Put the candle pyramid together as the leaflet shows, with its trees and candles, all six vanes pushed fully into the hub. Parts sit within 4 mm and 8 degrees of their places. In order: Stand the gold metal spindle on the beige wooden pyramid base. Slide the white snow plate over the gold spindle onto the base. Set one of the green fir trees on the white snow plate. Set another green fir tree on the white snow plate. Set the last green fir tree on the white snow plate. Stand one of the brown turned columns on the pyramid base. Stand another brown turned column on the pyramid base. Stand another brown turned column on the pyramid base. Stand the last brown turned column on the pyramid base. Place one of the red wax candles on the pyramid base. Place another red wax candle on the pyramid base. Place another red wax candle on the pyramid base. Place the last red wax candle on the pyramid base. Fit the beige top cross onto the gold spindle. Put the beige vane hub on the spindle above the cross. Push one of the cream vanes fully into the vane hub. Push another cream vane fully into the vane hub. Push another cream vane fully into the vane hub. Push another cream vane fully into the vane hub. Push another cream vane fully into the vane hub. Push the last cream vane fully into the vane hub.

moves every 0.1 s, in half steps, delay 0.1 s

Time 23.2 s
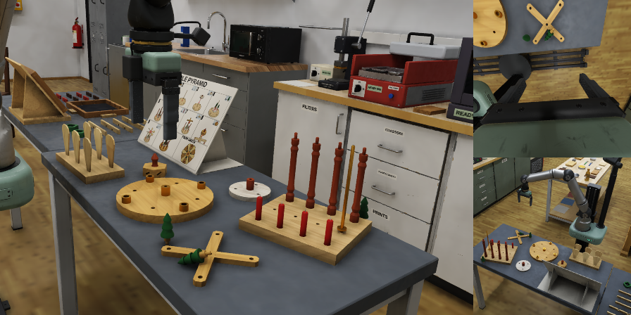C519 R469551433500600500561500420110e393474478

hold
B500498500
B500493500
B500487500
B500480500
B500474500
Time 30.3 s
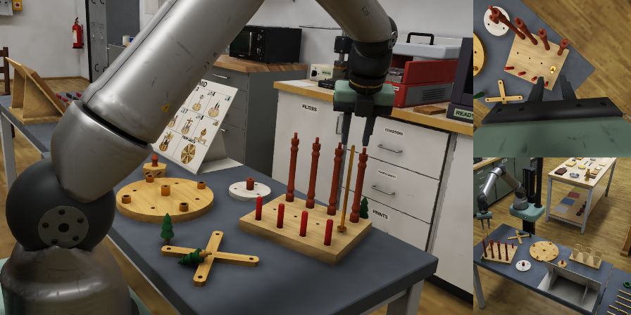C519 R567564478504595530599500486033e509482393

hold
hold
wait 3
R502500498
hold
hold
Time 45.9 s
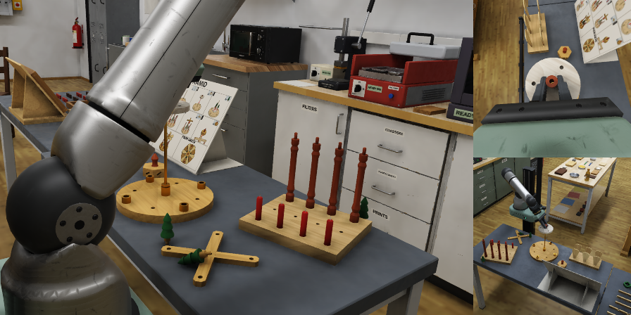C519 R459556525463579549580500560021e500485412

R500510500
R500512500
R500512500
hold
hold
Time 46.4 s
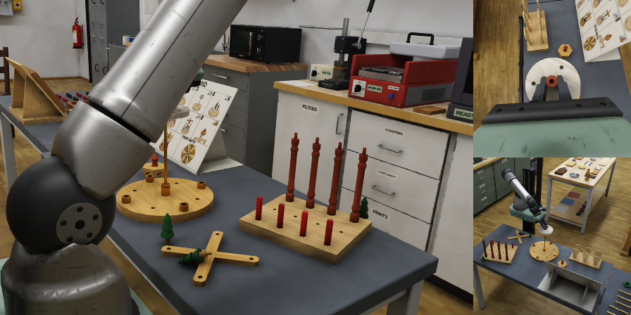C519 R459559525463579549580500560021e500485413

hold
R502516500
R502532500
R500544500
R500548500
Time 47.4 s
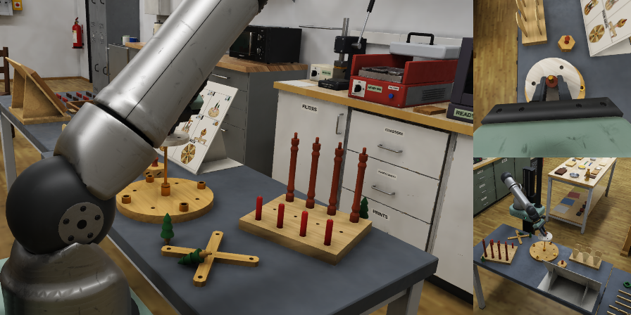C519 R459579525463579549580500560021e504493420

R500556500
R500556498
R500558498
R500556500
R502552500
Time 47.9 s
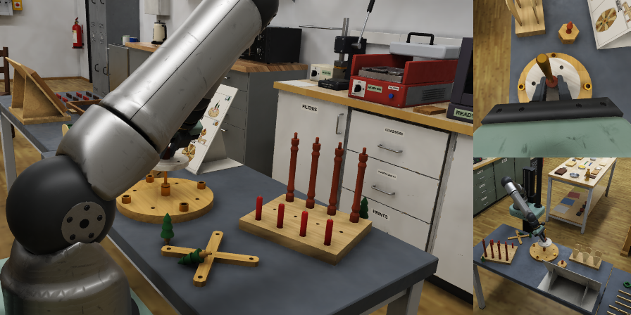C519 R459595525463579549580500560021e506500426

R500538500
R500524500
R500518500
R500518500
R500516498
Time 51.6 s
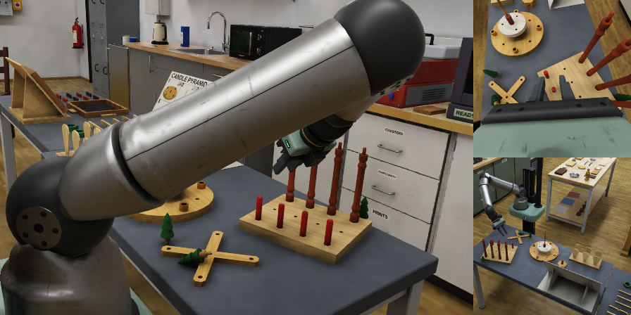C519 R537584484465574557585500553029e539510367

R606508490502504502500
R604510496502504502500
R604512500502504500500
R605516508502504500500
R603520514502504502500
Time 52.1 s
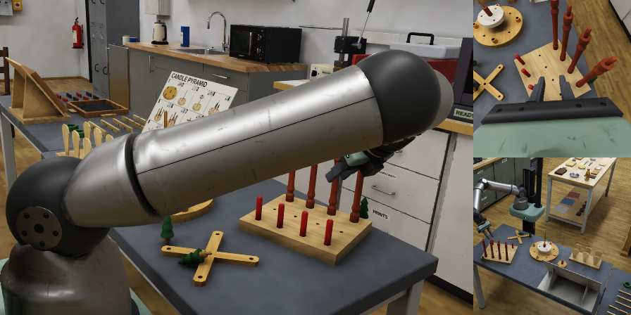C519 R566586483465573559586500551029e546524370

R599526523502504502500
R594532533502504500500
R581540546502504500500
R563548555502504500500
R533544548
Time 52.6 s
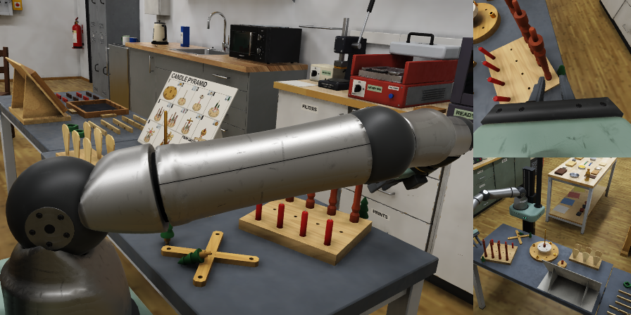C519 R590596493466571561588501548029e547543392

R508534536502502500500
R499516520
hold
hold
R500500500
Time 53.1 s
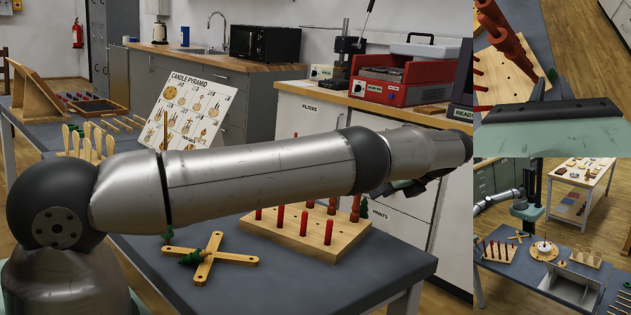C519 R591601497466571562588500547029e546549399

hold
hold
R495512512
R487524523
R482532531
R484532531
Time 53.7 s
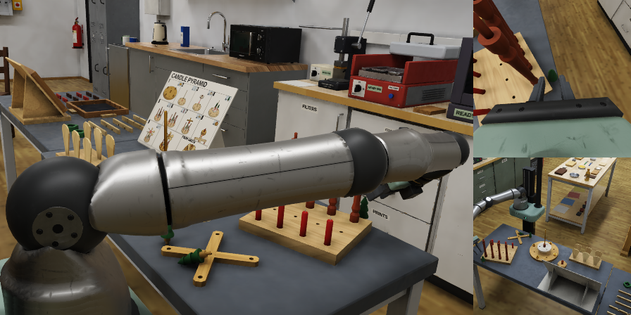C519 R589604501466571562588500547029e545551402

R486532529
R487526523500500498500
R493514512
R498504504
hold
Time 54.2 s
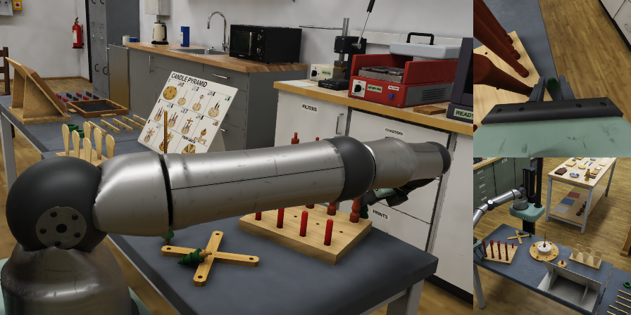C519 R586611506467571562588500548029e543554406

R500500500500500500471
hold
hold
hold
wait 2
R500480500
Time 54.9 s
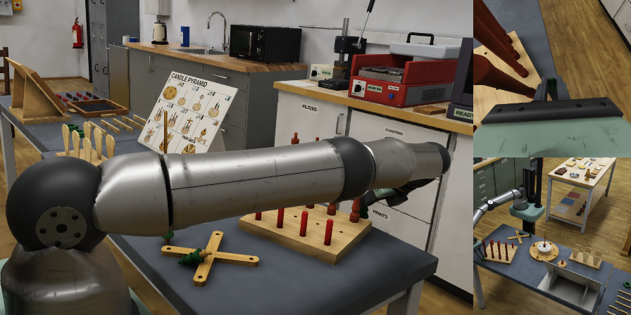C519 R586611506467571562588500548017e543554406

R502462498
R505458490
R513462477
R521456451
R522450429e522462429
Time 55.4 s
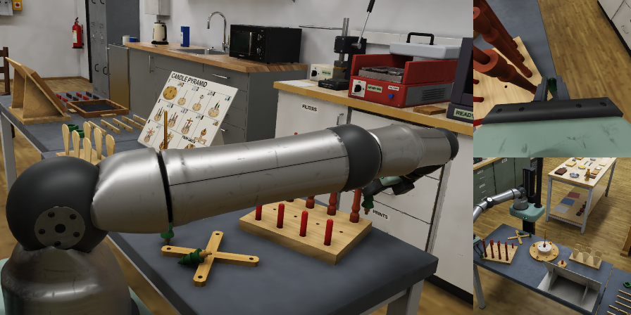C519 R588601503467571562588500547017e544549404

R502442422e521444403
R472438429e512430391
R439440449
R414450471
R399460494
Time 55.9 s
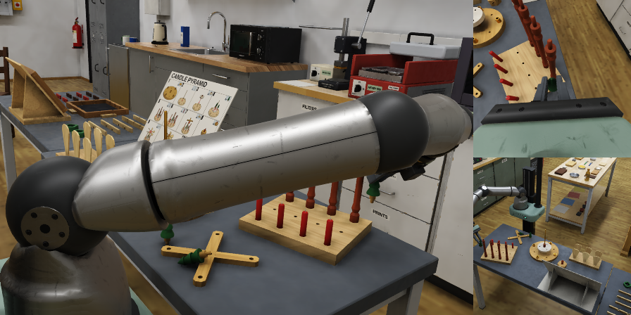C519 R578584485467571562588499547017e547528375

R394466508
R393474522
R395478528500496502500
R396484532500490502500
R396486534500482500500
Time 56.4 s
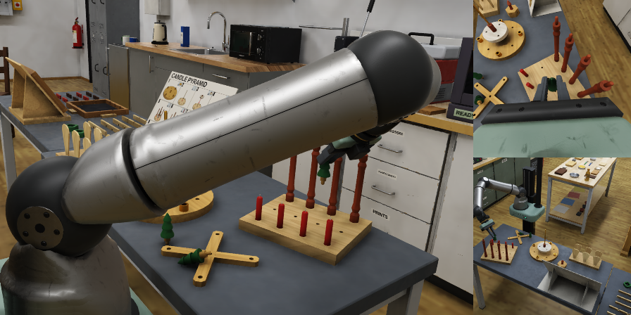C519 R549577491465571561587500550017e542515372

R394488538500474500500
R394490542500468500500
R396494544500466500500e499516556
R398496544500466500500
R400500546500466502500
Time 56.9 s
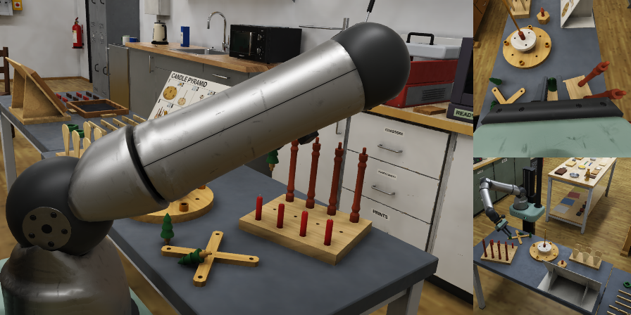C519 R521575502449571549569500573017e540515385

R398502548502466502500
R401504550502468500500
R403504549500468500500
R403508551500468500500
R405512553500468500500
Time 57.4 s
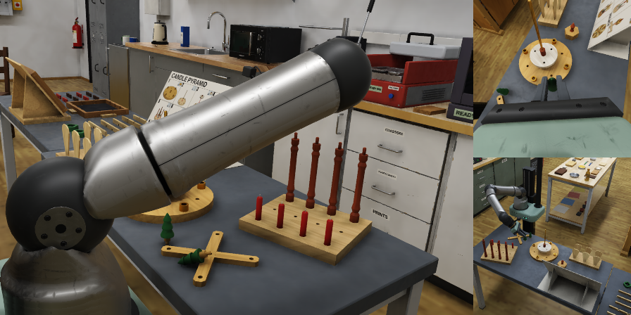C519 R496576514437571532545500589017e536520403

R407516553502466500500
R409520553502466500500
R409526551500466500500
R413534549500468500500
R422544542502476500500
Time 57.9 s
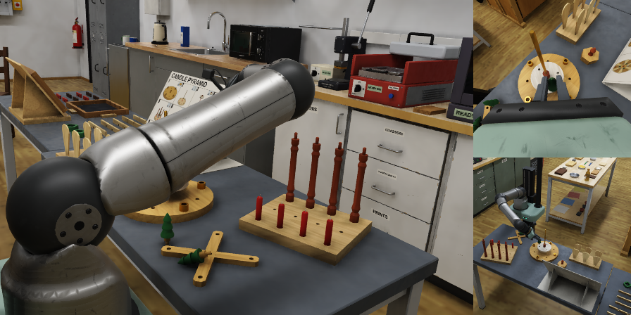C519 R470582528430570510514499599017e523530430

R436548532502484500500
R461540518500492500500
R482530507
R496514500
hold
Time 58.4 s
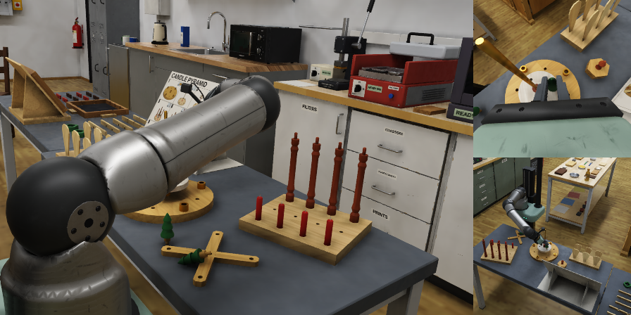C519 R458592534429570503503499600017e511540443

R500500500
hold
hold
R500500500500498500500
hold
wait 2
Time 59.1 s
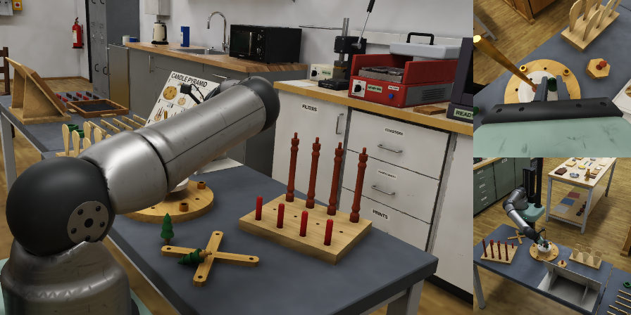C519 R458592534429570503503499600017e511540443

R500504500500500498500
R498506500
R498508500
R500510500e504510498
R500512500e504510498
R500512500e502508500
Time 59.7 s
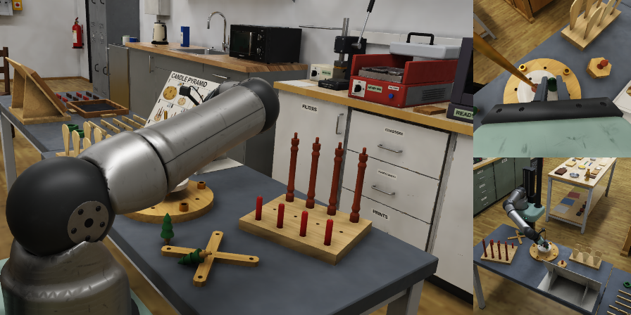C519 R458594534429571503503499600017e511542444

R500512500e500504500
R500512500e500504500
Re502506498
R500502500
hold
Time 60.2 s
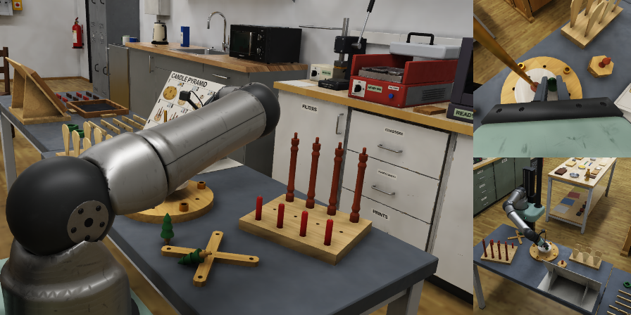C519 R458597534429571503503499600017e511543444

hold
hold
R500500500500500500510
hold
hold
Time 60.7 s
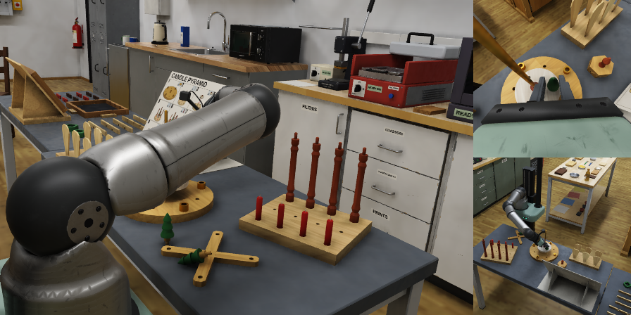C519 R458597534429571503503499600027e511543444

hold
hold
hold
R514486499
R528472498
R538462498
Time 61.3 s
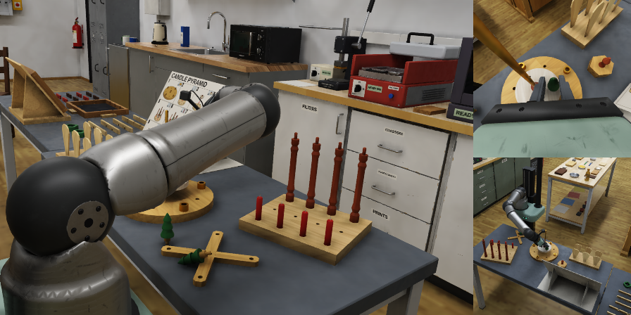C519 R459596534429571503503499600027e511542444

R540462494500502498500
R535472474500506498500
R529486450498510496500
R524498429498516494500
R519508413495522490523
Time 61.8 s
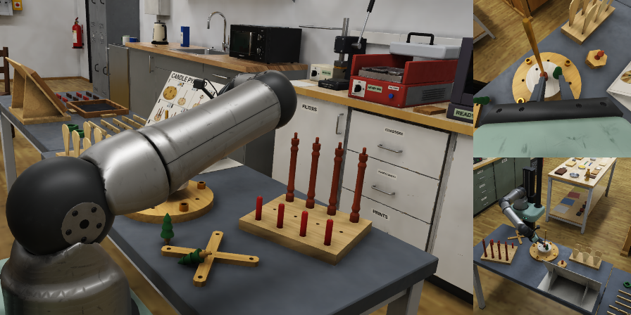C519 R469588527432573507509499600027e522532431

R517516405495524490500
R515518405495524490500e543442406
R513520405495524490500
R511522403496524492500
R509524403496524492500
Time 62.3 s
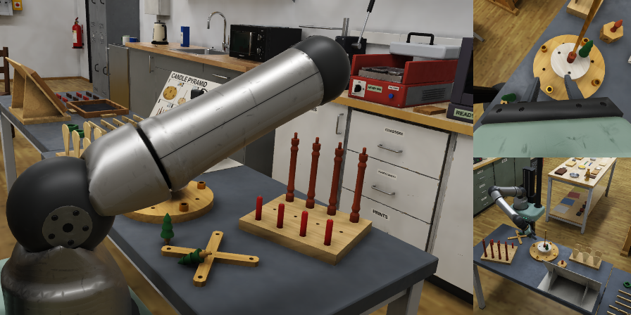C519 R473592501442579519532501595050e533515405

R509526405495524490500
R507528407495524490500
R505532408495524490500
R503536412495522490500
R502536420496520492500
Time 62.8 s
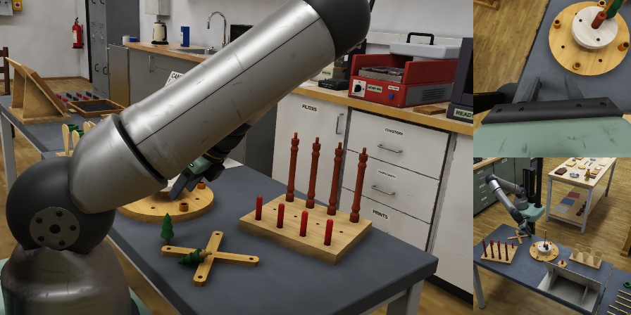C519 R475601475455584528553500585050e527497388

R499534444496516494500
R494528468
R493518488
R498506496
hold
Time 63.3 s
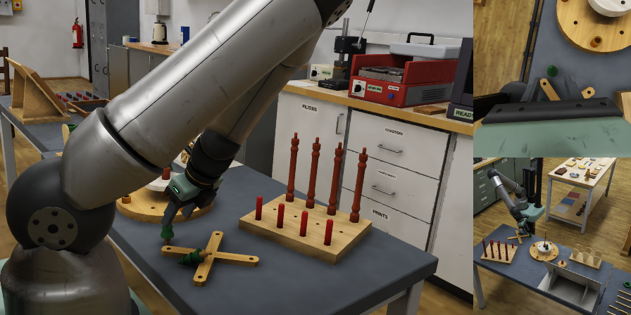C519 R474608464460586531561500579050e524493388

hold
hold
hold
R494514506500504500500
R489530511500508500500
R483538515500508498500
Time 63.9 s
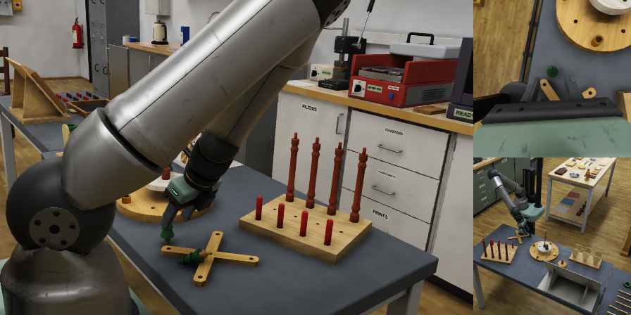C519 R473611466461587532563500578050e523493392

R483540515500508498500
R483538515500506500500
R487530513
R492516506
R498506500
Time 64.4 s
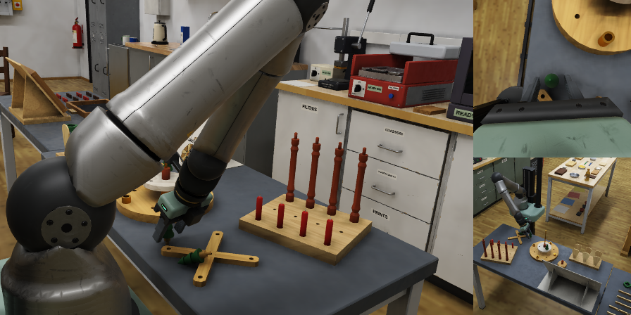C519 R469619469463587533566500575050e519495404

hold
R500500500
R500500500500500500460
R500500500500500500460
R500500500500500500462
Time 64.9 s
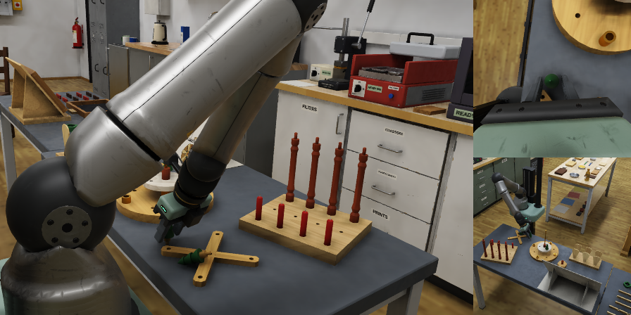C519 R469620469463587533566500575029e519495404

hold
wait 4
R498482508
R499464520500502500500
R501452546500506500500
R500448570500510500500
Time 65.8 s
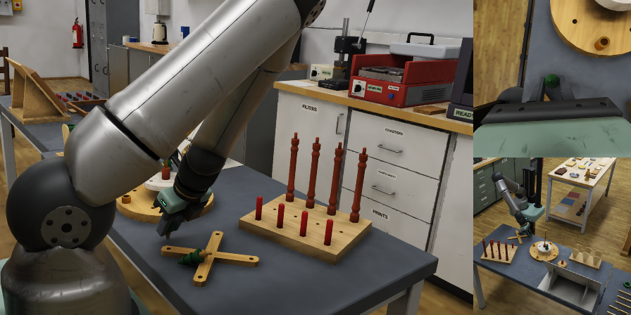C519 R469614472463587533567500574028e517493402

R497450586500510500500
R497454592500510500500
R499460594500512500500
R499464596502512500500
R497470598502510500500
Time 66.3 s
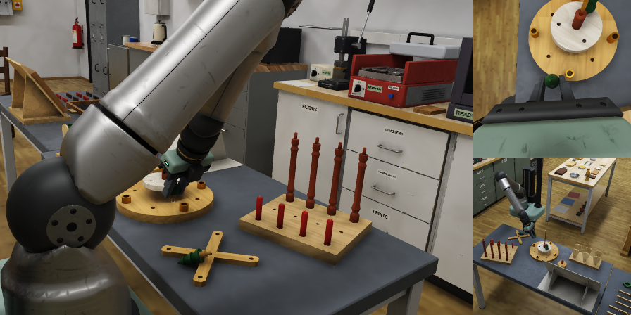C519 R469602496467587537574500567028e510492411

R499476596500510500500
R499488588500510500500
R498500572502508500500
R498514542502506500500
R501518516
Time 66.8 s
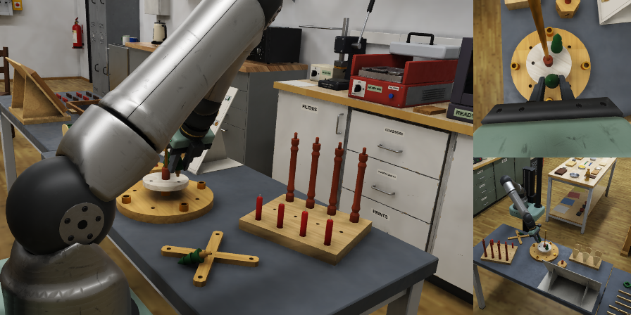C519 R468598519470587540580500561028e505498424

R500512504
R502504500
hold
R500500500
hold
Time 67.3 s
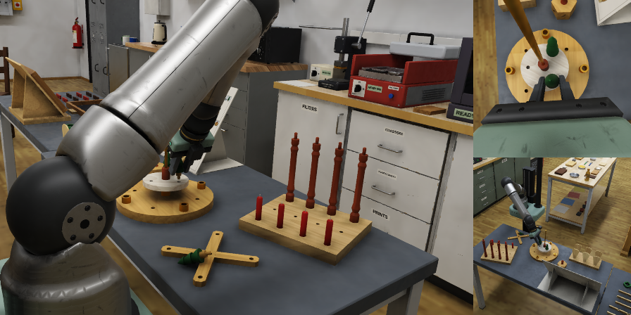C519 R469601520470587540580500560028e505499424

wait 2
R500504500
R502506500500500502500
R502508500
R500510500500500502500
R500512500
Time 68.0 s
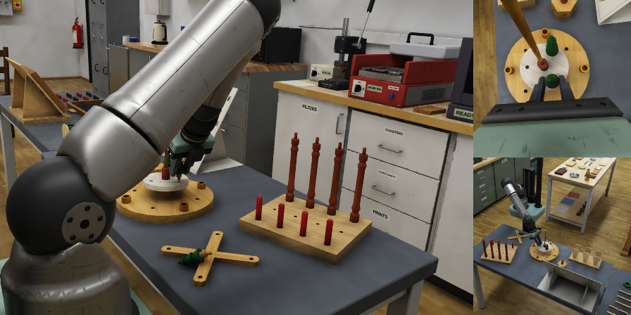C519 R469602520469586540580501560028e506500425

R500514500
R500514500
R500512500
R500508500
hold
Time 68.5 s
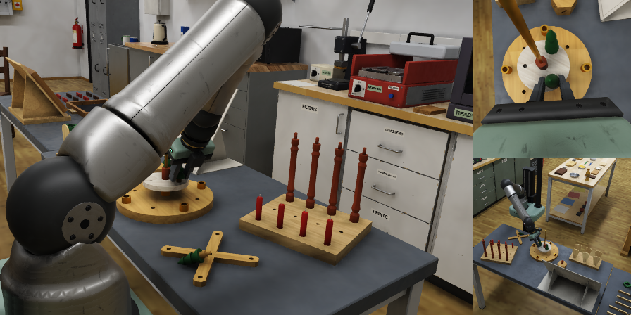C519 R469606520469586540580501560028e507502426

hold
hold
hold
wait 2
R500500502
hold
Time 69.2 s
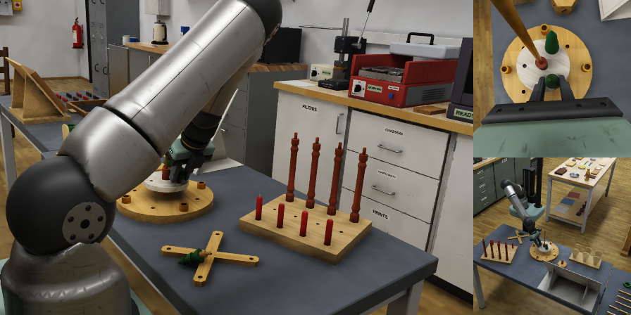C519 R469606520469586540580501560028e507502426

hold
hold
R498502500500500500514
hold
R500500500
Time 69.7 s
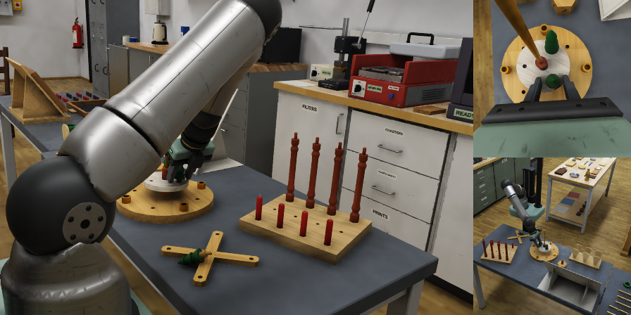C519 R469606520469586540580501560042e507502426

hold
hold
hold
R508482492
R515462481
R520444471498498498500
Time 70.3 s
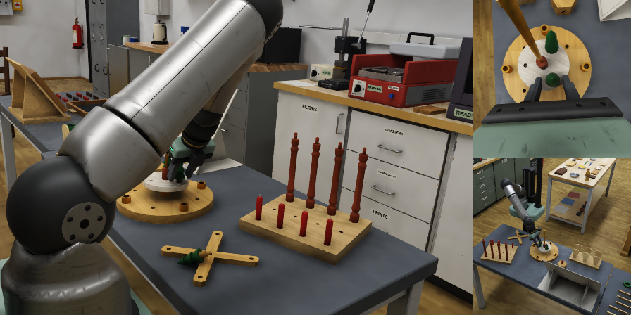C519 R470602518469586540580501560042e508499423

R520442463496496494500
R516454457491494486500
R507476452487490479503
R503490448482486473500
R501496444482486471500
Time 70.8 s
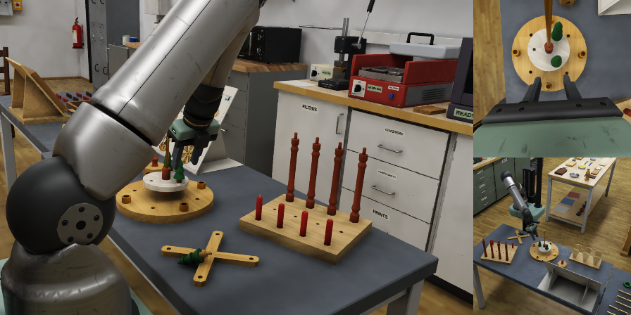C519 R474592508478592532576496565045e503489415

R499502444482486471500
R499506444480486471500
R499508444480486469500
R497510444482486469500
R497512444482484471500
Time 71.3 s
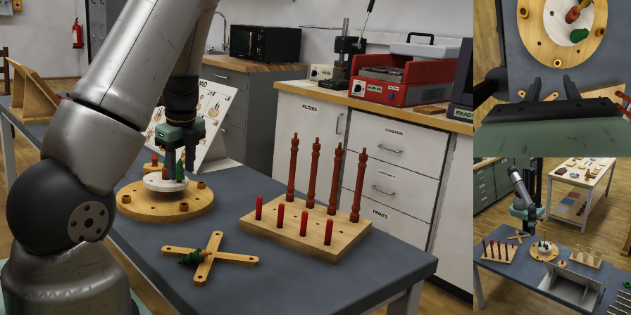C519 R473593490505599512563488577045e486479414

R499512444482486471500
R497514444482486471500
R497516444480486469500
R499516446480486469500
R499516446482486471500e475504517
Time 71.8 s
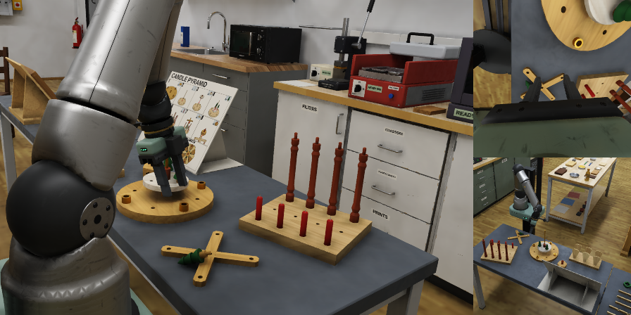C519 R473597475531595498547486587045e475477416

R501518448482486471500
R501518450482486471500
R501520450482486471500
R505520450482486469500
R507522454480486469500
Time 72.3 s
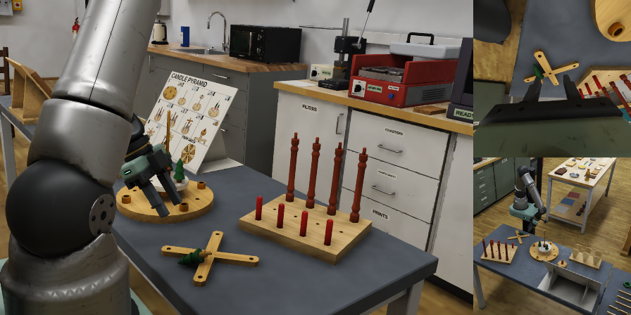C519 R474602461557581489532490594045e467480424

R508524456480486471500
R514524457482486471500
R518526463484486473500
R522526471489490481500
R523524481493494488500
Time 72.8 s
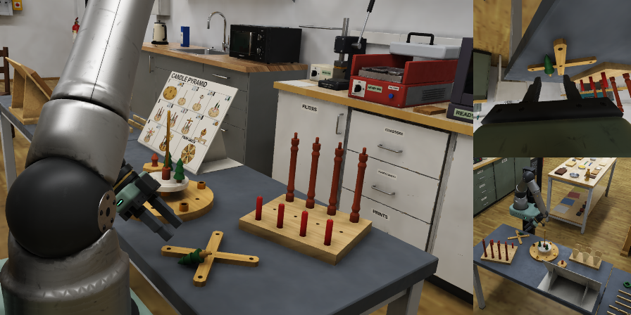C519 R478609451577563487518499598045e461490435

R515514489
hold
hold
hold
hold
R514510499
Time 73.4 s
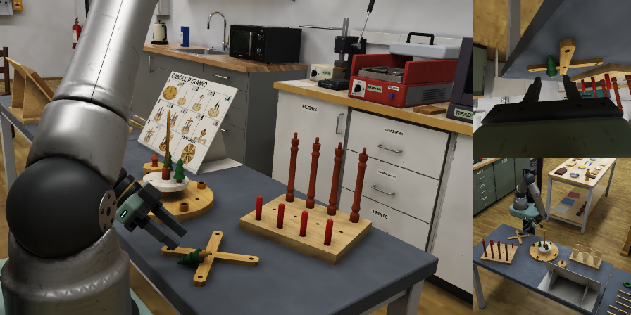C519 R480611449578561487517500599045e461491437

R530520496498500500500
R538526492
R538528492
R536526494
R530522494
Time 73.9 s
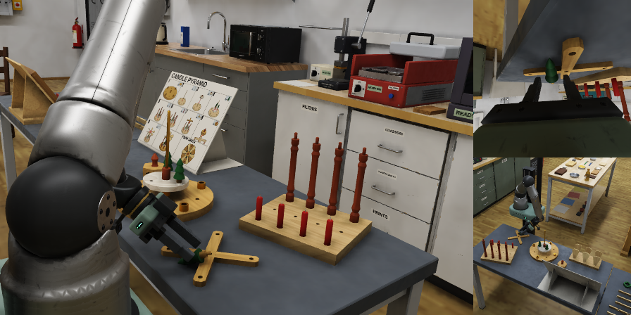C519 R489618448578561486517501599045e465496440

R516512497
hold
R500500500
R500500500500500500460
R500500500500500500460
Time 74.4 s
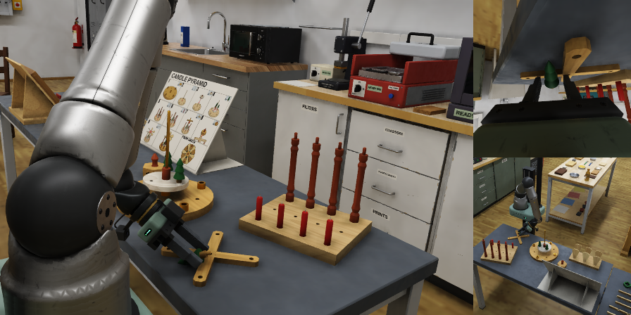C519 R491619447578561486517500599030e466497441

R500500500500500500471
hold
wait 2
R500478500502502500500
R498454502506504500500
R496442504516510499500
